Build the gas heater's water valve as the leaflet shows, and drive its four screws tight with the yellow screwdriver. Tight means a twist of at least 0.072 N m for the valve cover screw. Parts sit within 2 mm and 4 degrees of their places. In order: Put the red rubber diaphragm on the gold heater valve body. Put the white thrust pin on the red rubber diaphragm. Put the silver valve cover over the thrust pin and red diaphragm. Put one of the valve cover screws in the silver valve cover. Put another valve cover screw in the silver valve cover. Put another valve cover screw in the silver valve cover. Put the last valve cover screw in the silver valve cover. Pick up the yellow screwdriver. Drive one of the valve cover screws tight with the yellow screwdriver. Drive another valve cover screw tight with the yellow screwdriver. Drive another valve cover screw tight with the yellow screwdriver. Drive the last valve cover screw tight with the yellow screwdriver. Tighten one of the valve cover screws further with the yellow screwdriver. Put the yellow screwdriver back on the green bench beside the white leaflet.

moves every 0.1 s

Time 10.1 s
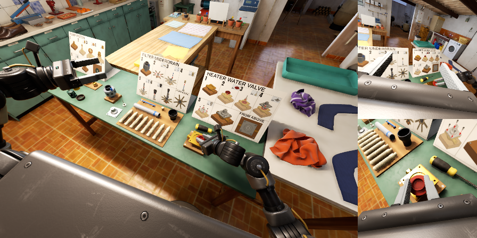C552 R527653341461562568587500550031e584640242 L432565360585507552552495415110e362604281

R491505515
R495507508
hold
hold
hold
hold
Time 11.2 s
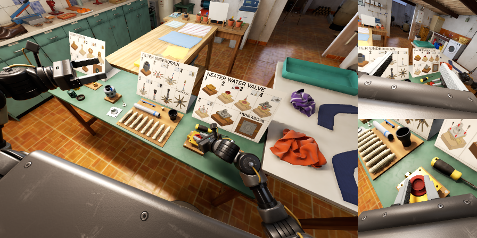C552 R524657345461562568587500550031e581640243 L432565360585507552552495415110e362604281

R500506500
R500504500
hold
R500500500
hold
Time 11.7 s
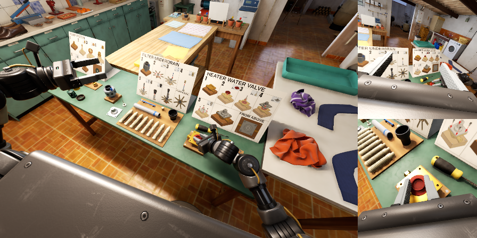C552 R524658345461561569587500550031e581640242 L432565360585507552552495415110e362604281

hold
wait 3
R500500500500500501514
R500500500500500501510
R500500500500500500500
hold
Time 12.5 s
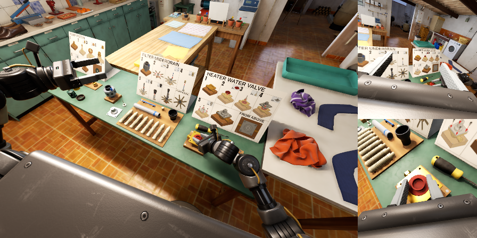C552 R524659345461561568587500550041e581640242 L432565360585507552552495415110e362604281

R502494497 L498506504499499501494
R506484492 L495519512496496503500
R512477486500501500500 L491532520493493505486
R520476483500502500500 L488540525491490506500
R531480483500505500505 L487545528490489507492
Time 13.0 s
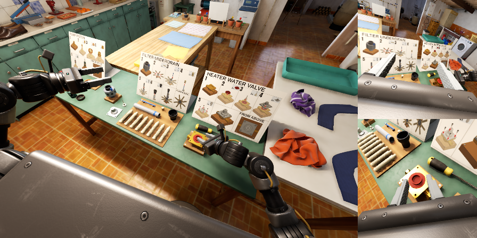C552 R531649339462561570588500548041e586639241 L428579369578519559562490422089e362603280

R542489484500507500500e525497483 L487545529491489507500
R550496485500509500503e527497475 L486546529491488507492
R553498485501510500500e528495471 L485546528490488507500
R553498485501510500500e528494470 L485545528491488507492
R552498485501509500500e526493469 L485544528491488506500
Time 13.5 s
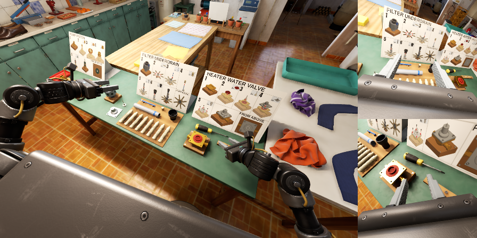C552 R554647331473560575594500533044e600637229 L421601383563537568576487436072e363603283

R552498486501509501500e524491468 L485545528491487506492
R551498486501510501500 L485545528492487507500
R548498487502509500500 L486545527492487507491
R542499488502508500505 L486544527492487506500
R536499490501507500500 L485545528493486506492e518512518
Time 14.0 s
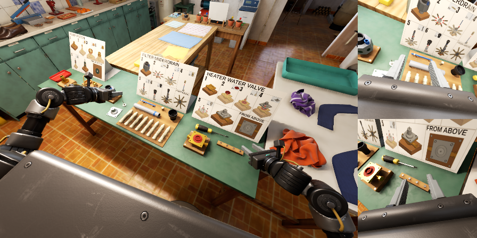C552 R580646324485558580598500518044e611632212 L414626398542554573590488457055e368606291

R528499493501506500500 L484545528493486506500e521514519
R519499496 L485545527493486506492e522513520
R509500498500502500497 L485543527493486506500e522512520
L486541525494487506495e523510520
L488536522495489506500e522508518
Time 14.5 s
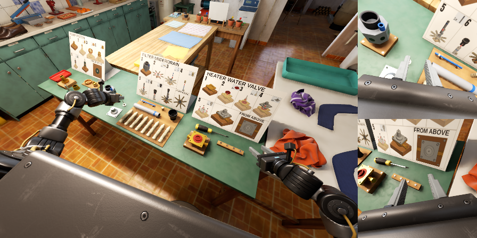C552 R589645321490557581599500512049e614630207 L405651414516567572598496483034e379612301

L489529519496490505496e519506516
L491524516497491504500
L494517511498494503500
L497508505
hold
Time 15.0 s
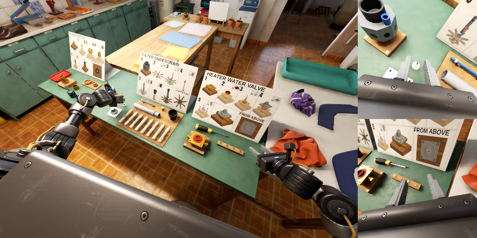C552 R589645321490557581599500512046e614630207 L402661420505571570600500493030e386614307

L500499500500499500500
hold
hold
hold
L502513502
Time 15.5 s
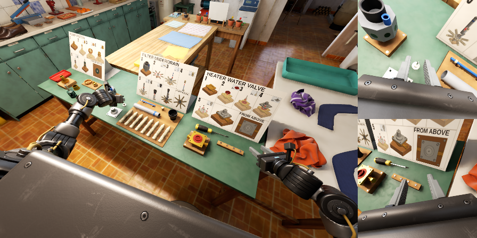C552 R589645321490557581599500512046e614630207 L402661420504571571600500494030e386614308

L504525504
L504526505
R500500500 L501519506501500500500
L500511503
hold
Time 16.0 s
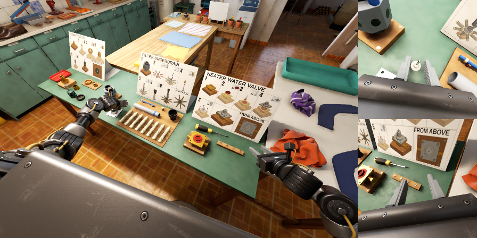C552 R589645321490557581599500512046e614630207 L403671422504570571600500494030e391616309

hold
L500499500500500500479
hold
hold
L500500500
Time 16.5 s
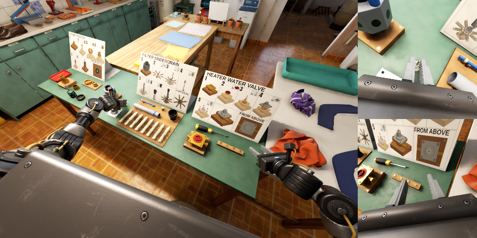C552 R589645321490557581599500512046e614630207 L403671422504570571600500494011e391616310

L500500500500500500497
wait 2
L502486499
L506472496500501500500e493498496
L517468487499505500500
L531473477498508500500
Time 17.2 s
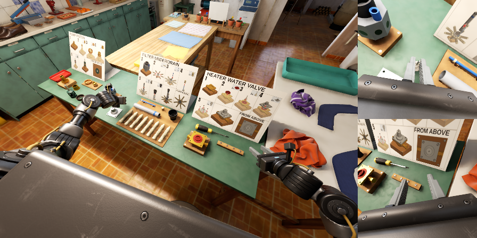C552 R589645321490557581599500512046e614630207 L405664421505571571600500493011e388615308

L538477472498510501500
L541481470497511501500e498504492
L543484470497511500500
L544487469498511500500
L544490468498512500500
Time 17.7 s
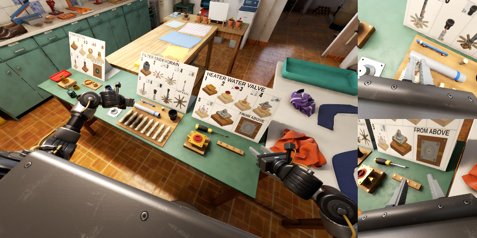C552 R589645321490557581599500512046e614630207 L428652404518573566596501473011e386617303

L545492468498512500500
L546495468499512500500e509508499
L546498467499512500500e511510498
L546500466499511500500e512509499
L546499467499511499500e513508501
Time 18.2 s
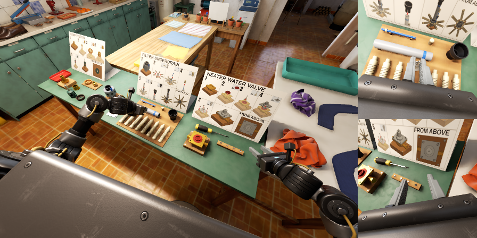C552 R589645321490557581599500512046e614630207 L452649386530575559588501453011e390621302

L546500467499512499500e514508501
L545500468499512499500e510503505
L546500467500511499500e508500507
L545500467500511499500
L544500467500512499500e513503507
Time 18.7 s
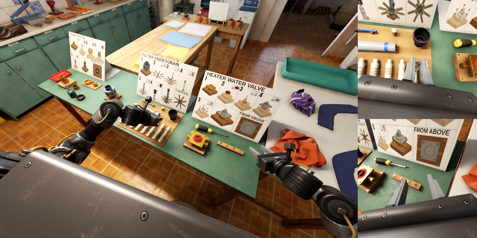C552 R589645321490557581599500512046e614630207 L476649368543574552577500436011e397623304

L544500467500512499500e514502509
L545500467501511499500e519506506
L544500467501511499500e524510502
L545499467501511498500e528512500
L543499468501511498500e529513498
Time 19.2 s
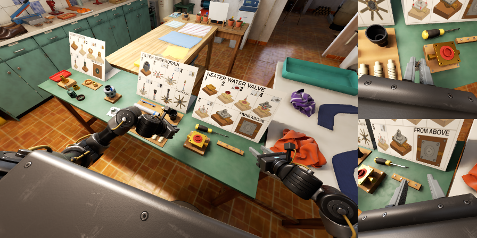C552 R589645321490557581599500512046e614630207 L497649352553573544564500423011e408627306

L538500471501509499500e527512497
L532500476501508499500e523509496
L525499482501506499500e517508496
L518500486500505499500e513506496
L509500492
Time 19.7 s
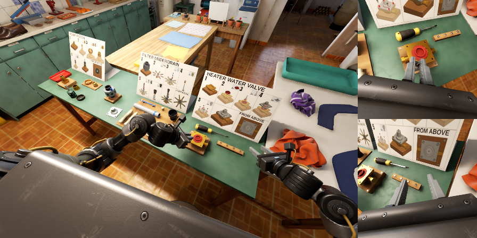C552 R589645321490557581599500512046e614630207 L515649339560571536551500414011e419632305

hold
hold
hold
hold
L509501506
L518502511
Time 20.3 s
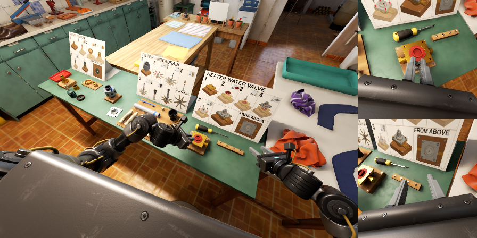C552 R589645321490557581599500512046e614630207 L517649339561571536551500414011e421633305

L522502513
L520502513
L515505509500500499500
L508507505
L503505502
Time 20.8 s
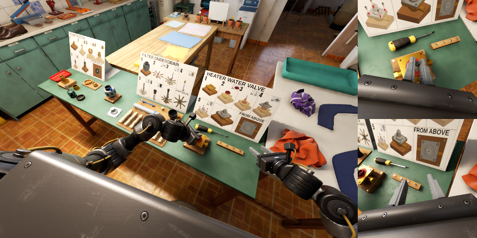C552 R589645321490557581599500512046e613630207 L526652344561571535551500414011e428634305

hold
hold
hold
L500501499
L500503499
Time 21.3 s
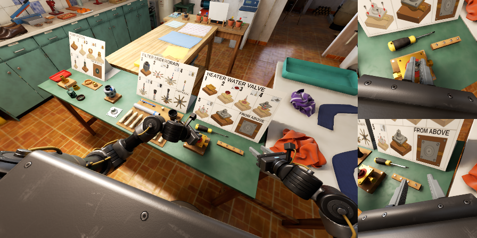C552 R589645321490557581599500512046e614630207 L526653345561570536551500414011e428634304

L500505500
L500505500
L500505500
L500506500
L499506500
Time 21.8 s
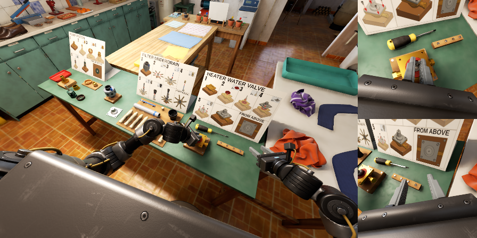C552 R589645321490557581599500512046e614630207 L526656345561571536551500414011e427635302

L499504499e500503494
hold
hold
L500500500
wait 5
L500500500500500500511
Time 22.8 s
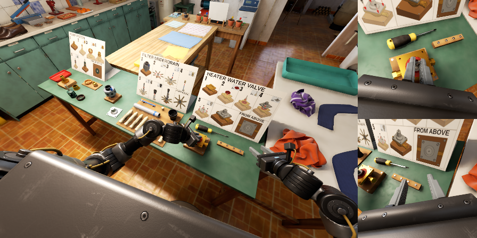C552 R589645321490557581599500512046e614630207 L526656345561570536551500414011e427636301

hold
hold
hold
L497493498
L492482495
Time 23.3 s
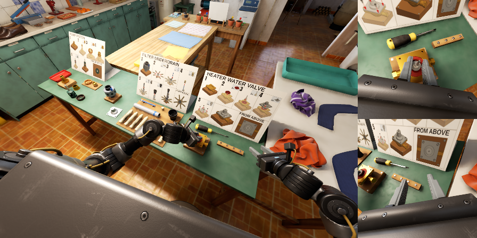C552 R589645321490557581599500512046e614630207 L526656344561571536551500414022e427635301

L483475496
L474476500500499500504e481479529
L464483507500498500503e465477525
L455494516501498500500
L451502521501498499505
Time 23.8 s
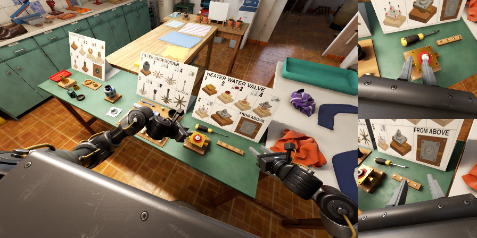C552 R589645321490557581599500512046e614630207 L510646346561570538553501415023e414627310

L450505522500498499500
L450505523501497499504
L451505523501497499500
L451505523501497499500
L450505523501497499500e465486482
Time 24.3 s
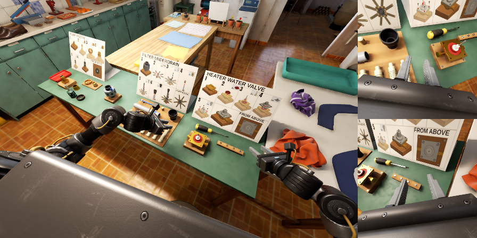C552 R589645321490557581599500512046e614630207 L484648359560568542557500418029e390621302

L450505522501497499504e468485482
L451504522501498499500e471484484
L451505523501497499500
L450505523501497499500
L450505523501497499503
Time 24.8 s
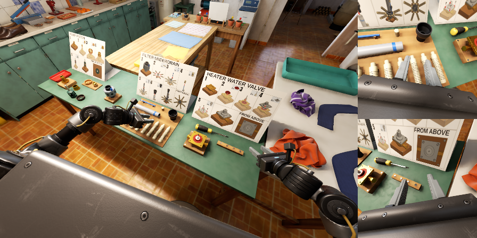C552 R589645321490557581599500512046e614630207 L460651370559567545560500420033e374612294

L451504523501497499500
L451505522501497499500
L451505522501497499500e488488496
L451505523501497499504e491490499
L451505523501497499500e493489503
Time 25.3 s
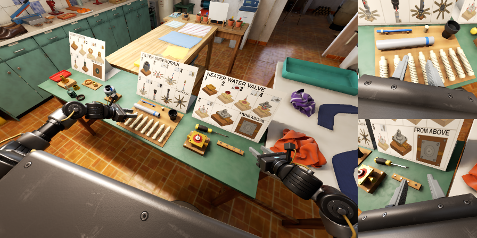C552 R589645321490557581599500512046e614630207 L431653383559564549564500423040e367604292

L450505523501497499500e495488506
L451505522501497500500e497489509
L452505522501497500504e499490513
L452504522501497499500e501489517
L455504521501498499500e504489520
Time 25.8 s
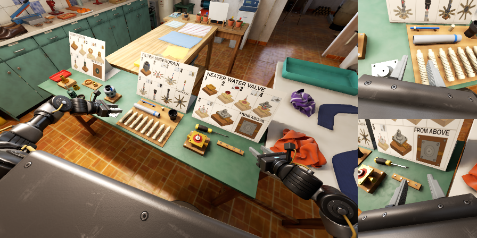C552 R589645321490557581599500512046e614630207 L405656396557562553568500427044e366598298

L459504519501498499500
L464504516
L469503514500498500500
L479502510500498500505
L490500505
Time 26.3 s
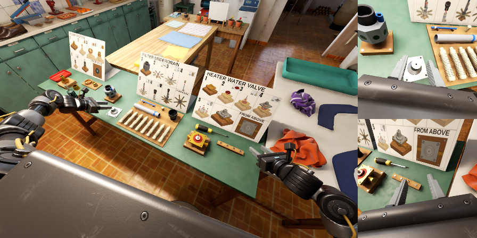C552 R589645321490557581599500512046e614630207 L387658404557560556570500429044e370592310

hold
L500500499500500501497
hold
hold
hold
hold
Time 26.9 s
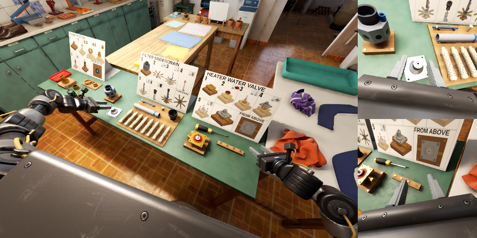C552 R589645321490557581599500512046e614630207 L387658404556561556570500429046e370592311

L504508500
L507516500
L508519502
L506517503e508504506
L505515503e508502506
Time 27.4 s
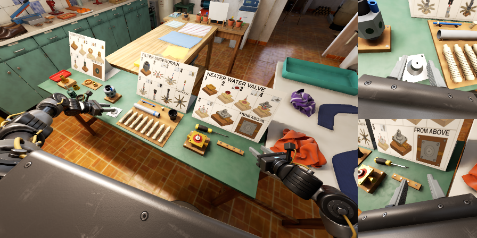C552 R589645321490557581599500512046e614630207 L390665405557561556570500429046e374594313

L503512502e507502506
L502506502
hold
L500500500
L500500500500499500474
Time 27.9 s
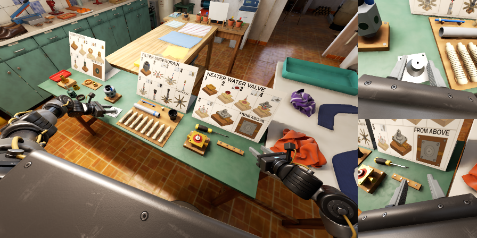C552 R589645321490557581599500512046e614630207 L391668405556561556570500429046e376595315

hold
L500500499500500500500
hold
hold
L500500500
L500500500500500500492
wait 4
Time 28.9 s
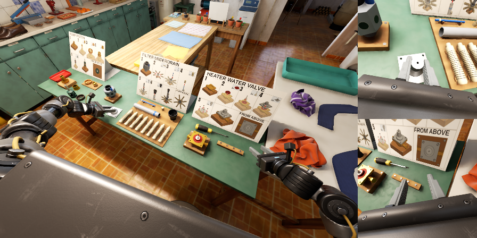C552 R589645321490557581599500512046e614630207 L391668405556561556571500429026e375595315

L502485499
L506469497
L517460491500501500500
L531460484
L539464481501502499500
